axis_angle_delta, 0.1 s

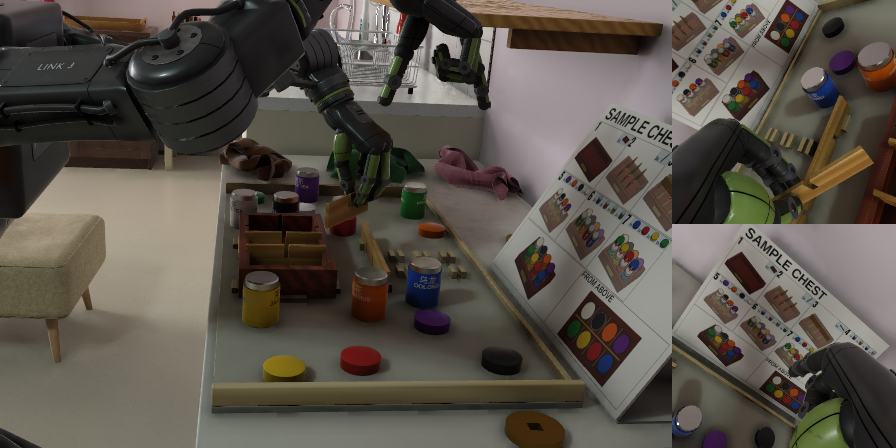R 580 -181 1072, 0 0 -100, 100 0 0, 72, tips 15 -12 123, 15 105 124, 6 43 75, -10 40 66, -21 39 60. L 532 31 888, 0 0 -100, -78 62 0, 1, tips 15 -38 124, 24 -54 126, 6 -54 125, -10 -42 56, -22 -42 51. Base. Camera 347 -1031 1208, 14 94 -32, 99 -12 6

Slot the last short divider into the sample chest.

right position: 0.0 0.0 0.0; gripper: 7.2; thumb: 0.0 0.0 0.0; index: 0.0 0.0 0.1; middle: 0.0 0.1 0.0; ring: 0.0 0.0 0.0; little: 0.1 0.0 0.0
left position: -2.7 0.5 0.6; rotation: -0.01 0.03 -1.00 16.5; gripper: 0.0; thumb: 0.1 -1.0 -0.3; index: -0.2 0.7 -0.3; middle: -0.1 0.5 -0.3; ring: -0.1 -0.2 -0.1; little: 0.0 0.0 0.0
base: 0.0 0.0 0.0
